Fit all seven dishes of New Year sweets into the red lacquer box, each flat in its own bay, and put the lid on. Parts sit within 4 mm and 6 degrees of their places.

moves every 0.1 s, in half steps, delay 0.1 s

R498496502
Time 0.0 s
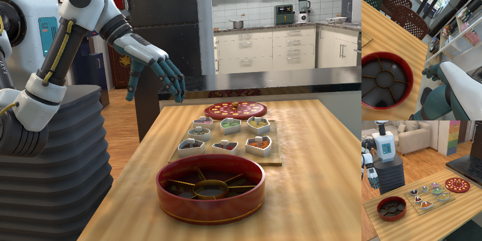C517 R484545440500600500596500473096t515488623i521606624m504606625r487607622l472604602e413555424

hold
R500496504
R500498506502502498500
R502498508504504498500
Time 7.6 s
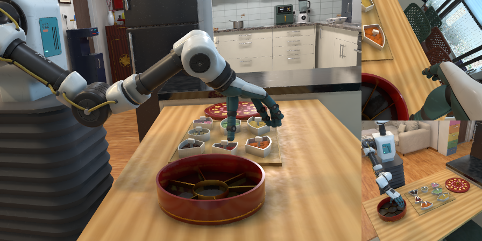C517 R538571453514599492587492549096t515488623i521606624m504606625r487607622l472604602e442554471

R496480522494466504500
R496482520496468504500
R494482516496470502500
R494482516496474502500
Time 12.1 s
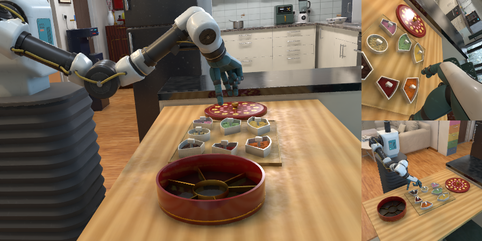C517 R530563503516598493541500591096t515488623i523606624m506606625r490540566l479539560e444543499

B504548539
B503557546
B503560548
R494496496 B502556546
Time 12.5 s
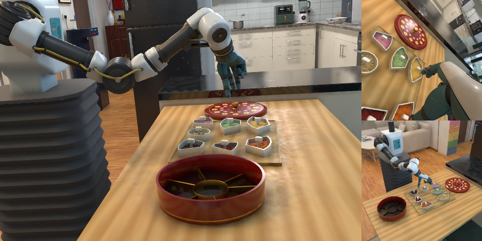C517 R538564536516599495532500595096t515488623i523606624m506606625r490540566l479539560e452543524

B502547539
B502534529
B501517515
hold
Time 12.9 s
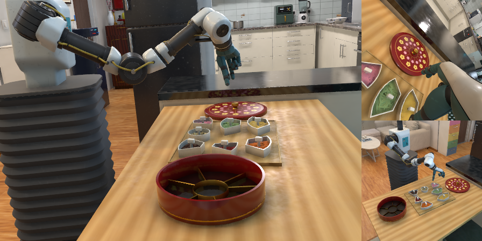C517 R540564575517598496521500598096t515488623i523606624m506606625r490540566l479539560e456544551

hold
hold
hold
hold
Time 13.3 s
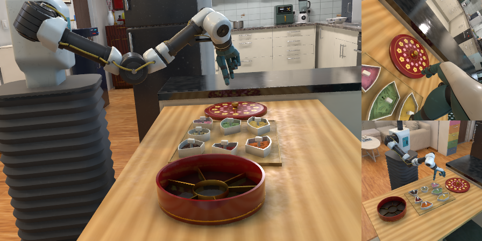C517 R540564575517598497520499598096t515488623i523606624m506606625r490540566l479539560e456544553

hold
hold
hold
hold
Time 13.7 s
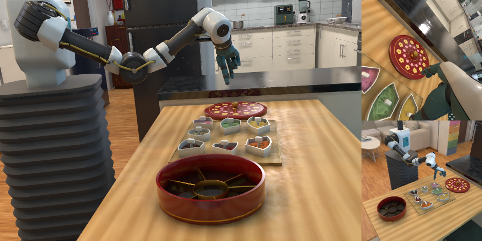C517 R540564577517598497520500598096t515488623i523606624m506606625r490540566l479539560e456543553

hold
R498522500t500508501i500489501m500492500
R498550496t500512501i500485501m500488500
R496576492t500513501i501487500m500488500
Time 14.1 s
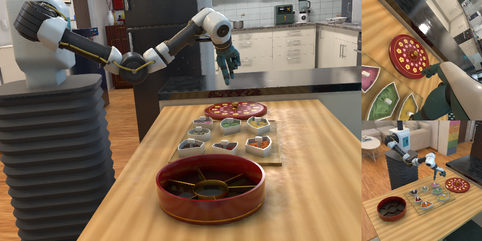C517 R540565576517598497520500598096t515490624i523602625m506604625r490540566l479539560e456544553

R496584494t500512500i501489500m500488500
R496590494t500513500i500488500m500488500
R496586494t500512500i500488500m500488500
R496572494t500512500i500488500m500488500
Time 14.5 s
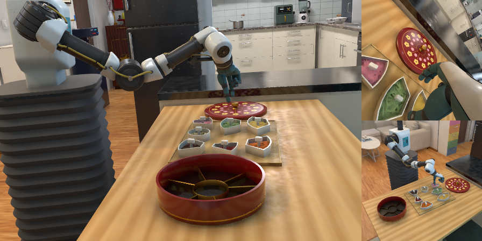C517 R540582574517599497520500598065t515507624i524584625m506588625r490540566l479539560e453549551

R496554496498502498500t500511500i500488500m500488500
R496530500t500509500i500493500m500488500
Rt500509500i500495500m500495500
R498496502t500503500i500497500m500495500
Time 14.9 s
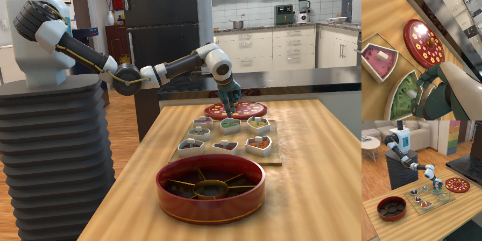C517 R539595573517598496521500598036t515520624i524570625m506572625r490540566l479539560e450553550

Rt500504500
Rt500503499i500498499m500497499
R498504502t500502500i500499500m500499500
R500520504t500505499i500497500m500497499r500500499l500501499
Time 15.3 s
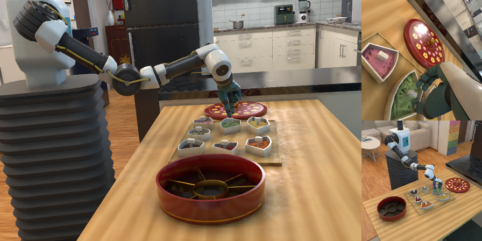C517 R539595573517598496521500598026t515526624i524566625m506567625r490540566l479539560e450553550

R498530504t500503500m500496500r499500500
R498526504t500504500i500496500m500496500r499500500
R498514502500498500500t500499500i500499500m500501500r500500501l501500501
Rt500505499i500497499m500499499r500500499l501500500
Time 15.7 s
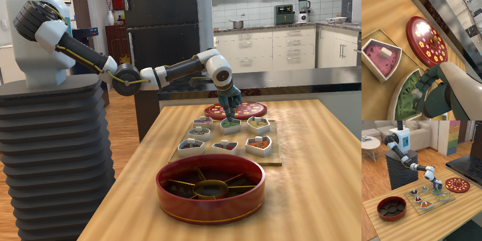C517 R539600574517598496521501598019t515530624i524563625m506564625r490540566l478540559e450553550

Rt500501500i500499500m500498500r501500500
Rt500503500i500498500m500498500r500500499
Rt500501501i500497501m500498501r500500501
Rt500503500i500496500m500496500l500500501
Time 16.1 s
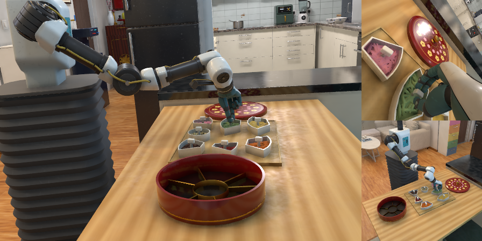C517 R540601574517598496520500598015t515532624i524561625m506562625r490540566l479539559e451552550

Rt500503500i500495500m500496500
Rt500504500i500500499m500495500
Rt500499500m500496500r500500499
Rt500503499i499497499m500499499
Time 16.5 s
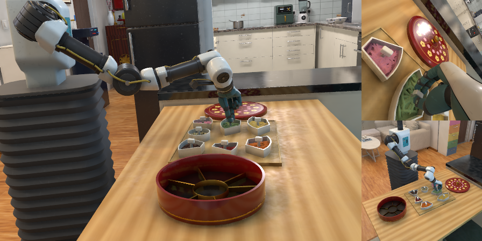C517 R540601574517598496520500598010t515534624i524558626m506559625r490540567l479539560e451552550

Rt501509497i499494499m500497498r500500497l500500498
Rt501515495i499492498m500496497r500500497
R498492502m500495497r500500497l501500497
R498484502i499493498r500500497
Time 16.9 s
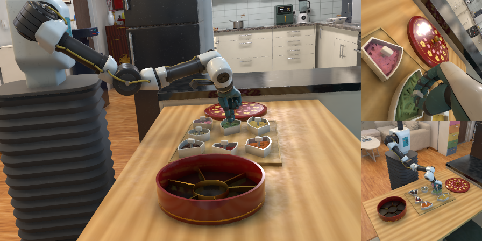C517 R540601574517598496520500598008t515535624i524557625m506558625r490540564l478539558e451552550

R498464502r500500497l501501498
R498438502r500500497l500500498
R498420502r500500497l500500498
R498418502
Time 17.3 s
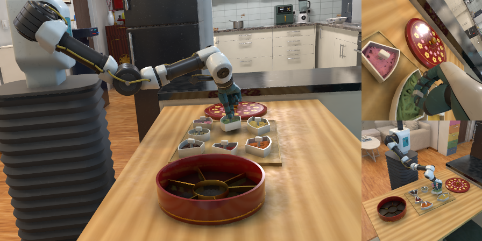C517 R540595574517598496520500598008t515535624i524557625m506558624r490540561l479540556e451552550

R498438500t502513496i498493497r500501497l500501498
R498466500
hold
Rm499495498r500501499l500501498
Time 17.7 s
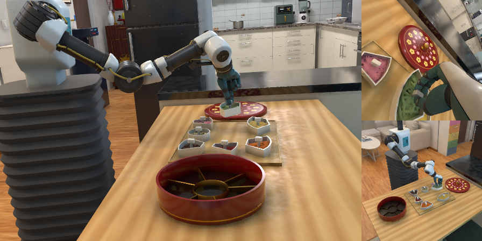C517 R539583574517598496520500598008t515535624i524557625m506558624r490541558l478541553e452550551

R498496502
R496494496
R484490468500498500500r499501499
R472484434500496500500
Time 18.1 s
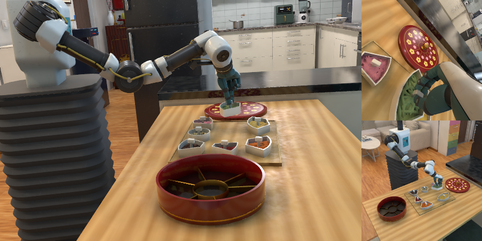C517 R539583573517598496520500598008t515535624i524557625m506558625r490541557l478542551e452550551

R459486404500494502500
R453492388500494502500
R449496382500494502500
R449496382502492502500
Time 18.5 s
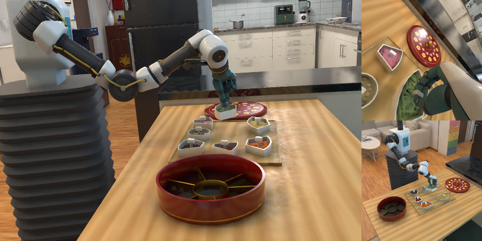C517 R533582556517599497517500599008t515535624i524557625m506558625r490542556l478542551e449557538

R451496382502492502500
R451496382500492502500
R449496384500492502500
R449496384500492502500
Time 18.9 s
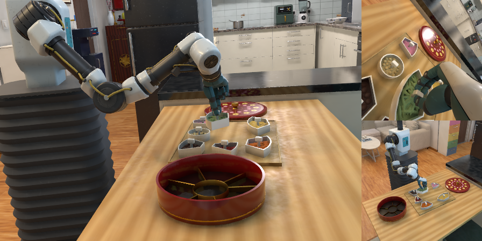C517 R523582532516599498512500599008t515535624i524557625m506558625r490542556l478542551e442560516

R451496384500494502500
R451496382500494500500
R451496382500494500500
R449496382502492502500
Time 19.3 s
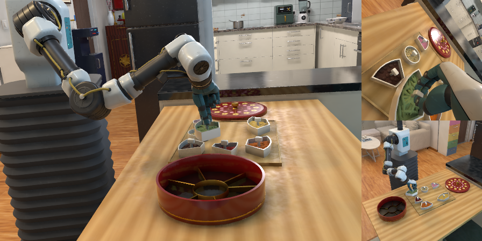C517 R513582508516599499507500600008t515535624i524557625m506558625r490542556l478542551e432556492

R449494384502492502500
R449494384500492502500
R451494384500494502500
R451496384500494502500
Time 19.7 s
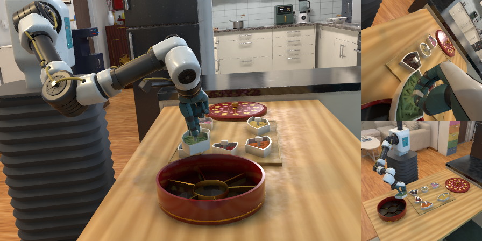C517 R503582483515599501501499600008t515535624i524557625m506558625r490542556l478542551e422545475

R451500382500494502500i498491497m500495498r500501500
R451506388500492502500
R457508406
R468510432498496500500
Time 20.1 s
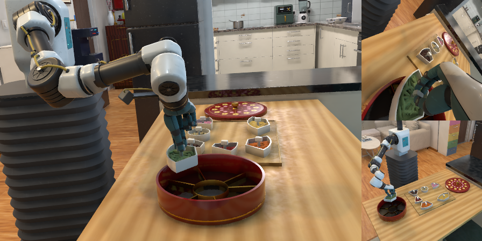C517 R494583459514599502497498600008t515535624i523557625m506558625r490543556l478542551e420536468

R482506464
hold
hold
hold
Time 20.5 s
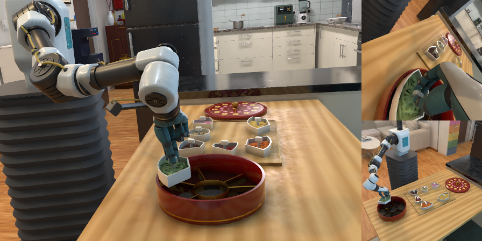C517 R490585449514599502495499600008t515535624i523557625m506558625r490543556l478542551e422534468

hold
hold
R500500502502498500500
R502508502
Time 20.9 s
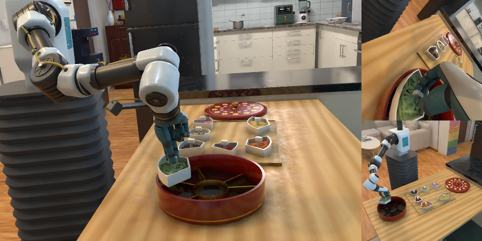C517 R490585449514599502495499600008t515535624i523557625m506558625r490543556l478542551e422534468

R500516504502498500500
R498522504
R496532504
R496542504500500498500
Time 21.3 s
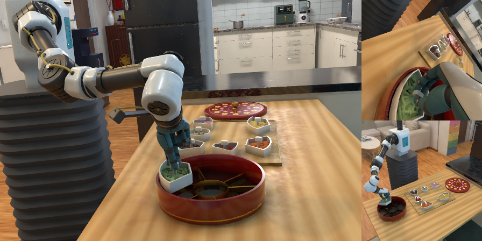C517 R490590449513599503494497600008t515535624i523557625m506558625r490543556l478542551e425535471

R496536502
R496526504
R496516504
R496514504
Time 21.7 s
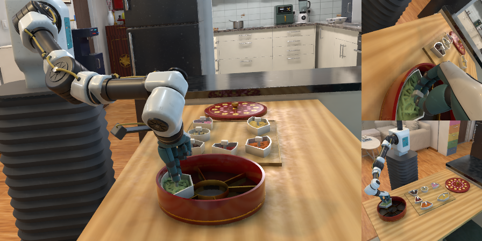C517 R490598449514599504494497600008t515535624i523557625m506558625r490543556l478542551e429537474

R496510504
R498510502
R498506500t501510497i498490496
hold
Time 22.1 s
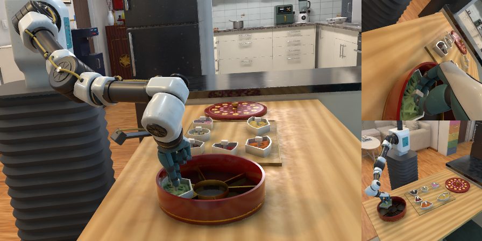C517 R490601449514599504494497600008t515536624i523557625m506559625r490543556l478542551e431538475

hold
hold
R498496502500500500500t501506498i500495498m500498499
Rt500501500i500501500m500501500
R498494502t500498500i500502500m500502500
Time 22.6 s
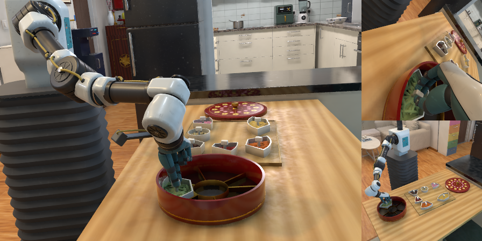C517 R490601449514599504494497600008t515535624i523558625m506559625r490543556l478542551e432537476

R498492502t500495500i499503500m500504500
R498480502t500492500i500507500m500507500r500499502l500499501
R496466506i500508500m500507500r500499504l500500503
R496458518i500505500m500503500l500499503
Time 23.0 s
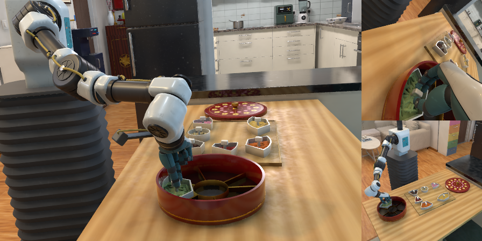C517 R491600449514599504494497600018t515531624i523562625m506564625r490542557l478541551e432536476

R500458534500502500500i500501500r500499506l501498505
R506464564500506502500l501498504
R513470590498508504500r500499505l500500503
R515482612500508504500r500500502l500500502
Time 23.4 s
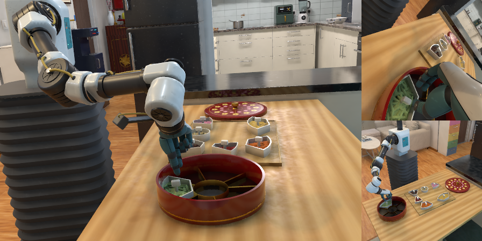C517 R492592455513599503495498600025t515527624i523567625m506567625r490541563l478539557e423539471

R519490620500508504500r500500502
R519496626500508504500l501500501
R521496622500508504500l501500501
R521496622500510504500
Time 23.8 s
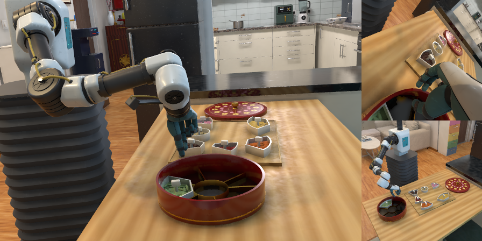C517 R495590478510599501501499600025t515527624i523567625m506567625r490541566l478539559e417545472

R521496620500510504500
R519496620500510504500
R521496620500508504500
R521496622500508504500
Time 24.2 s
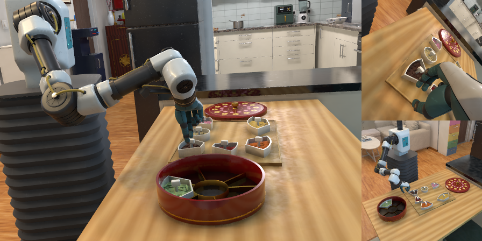C517 R500590503507600500508499600025t515527624i523567625m506567625r490541566l479539559e420556483

R521498622500508504500
R519498620500510504500
R519498620500510504500
R519504620500510504500
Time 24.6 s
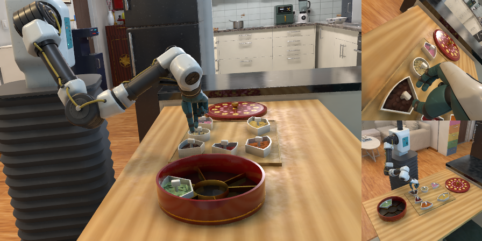C517 R504590527504600500514499599025t515527624i523567625m506567625r490541566l479539559e427566505

R519512616500508504500
R515518598500506504500
R511518572500504502500
R504512538
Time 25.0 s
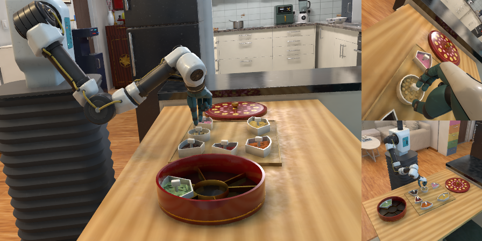C517 R508593550500600500520500598025t515527624i523567625m506567625r490541566l479539559e432570529

hold
hold
R498496502
hold
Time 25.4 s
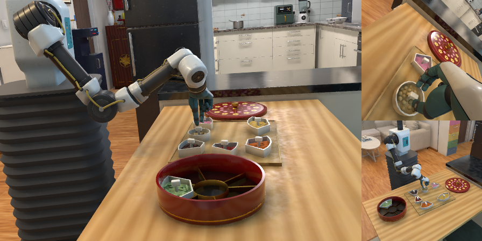C517 R509595554500600500521500598025t515527624i523567625m506567625r490541566l479539559e432570534

R498506502
R498522500498502500500
R498530500t500504500i500495500m500496500
R498526502
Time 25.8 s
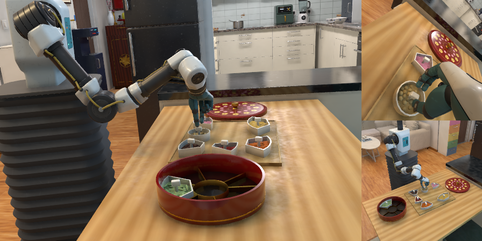C517 R509597554500600500521500598025t515527624i523567625m506567625r490541566l479539559e431571534

R500516502t500504500m500496500
Rt500503499i500498499
R498498502t500501500i500499500
Rt500503499i500498499m500498499r500500499
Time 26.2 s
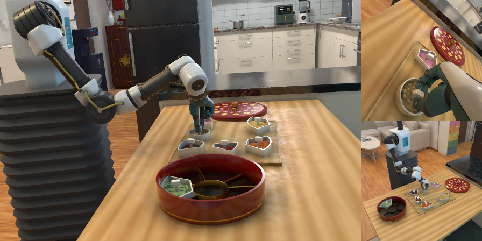C517 R509601554500600500522500598016t515531624i523562625m506562625r490541566l479539559e431571534

Rt499502500i500497500m500496500r500499500
Ri500496500
Rt500502501m500496501
Rt500500501i500500501m500501500
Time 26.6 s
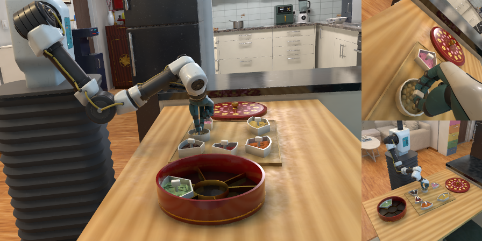C517 R509601554500600500521500598011t515533624i524559625m506559625r490540566l479539559e431571534

Rt501503499i500499499m500499499r500501499
Rt501509497i499496499m500496498r500500497l500500498
Rt501513495i499494497m500493497
Rr500500497l501500497
R498492502t501512496i499493497m499493497r500500497
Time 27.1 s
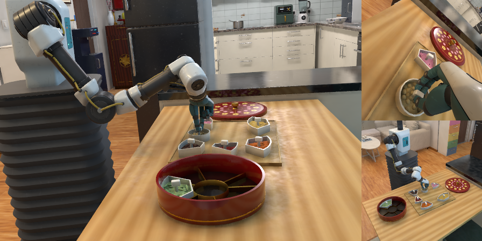C517 R509601554500600500522500598008t515535624i523558625m506558625r490540564l479539558e431571534

R498482502i499493498r500500497l501501498
R498462502r500500497l500500498
R498438502i499494498r500500497l500500498
R500422502
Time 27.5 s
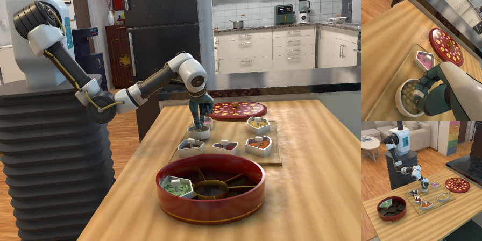C517 R509597554500600500522500598008t515535624i524557625m506557625r490540560l479540555e431571534

R498420502m500494498r500501497l500501498
R498440500
R498468500
Rr500501499l500501498
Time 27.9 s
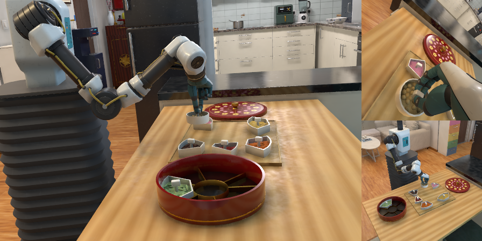C517 R509584554500600500521500598008t515535624i524557625m506557625r490541557l479541552e435568534

hold
R498496502
R498494496500502500500t500512496r499502499
R500488466500512500500
R499484428500524500500
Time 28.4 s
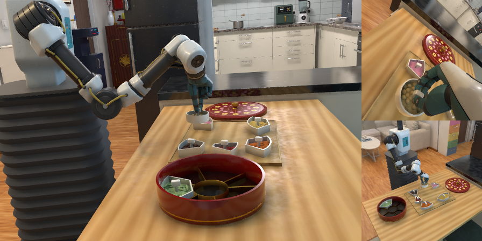C517 R509583554500600500523500597008t515535624i524557625m506557625r490542556l478541551e436568533

R501486394500536498500
R501492374500548498500
R501496372500556498500
R499496376500562498500
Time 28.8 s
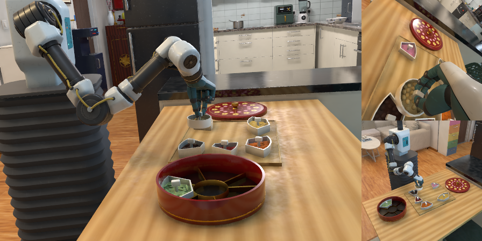C517 R510582531501600500549500587008t515535623i524557625m506558625r490543556l478542551e430568513

R499496390500566498500
R499496400500568498500
R501496412500568500500
R501496418498568500500
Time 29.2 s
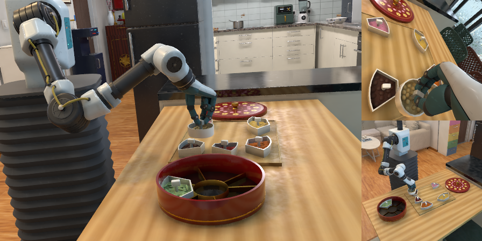C517 R510582508501600500583499556008t515535623i524557625m506558625r490543556l478542551e418563491

R501496424498568500500
R500496430498568498500
R500496434498568498500
R500496438498568500500
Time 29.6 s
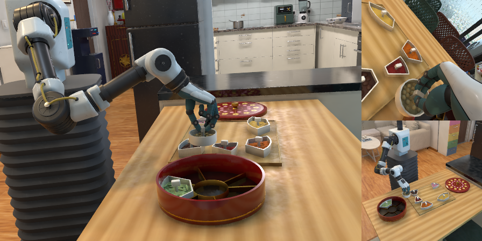C517 R511582493501600499599499512008t515535623i524557625m506558625r490543556l478542551e411560484

R500496440498568500500
R500496444498568500500
R500496446498568500500
R500496448498568500500
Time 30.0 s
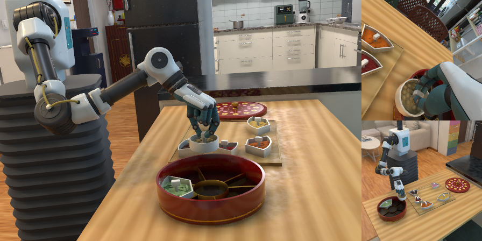C517 R511582480501600498594499465008t515535623i524557625m506558625r490543556l478542551e411562486

R500496450498568500500
R500496452498568500500t501513496i499495499m500493496
R502498452500568502500
R500500452500568502500
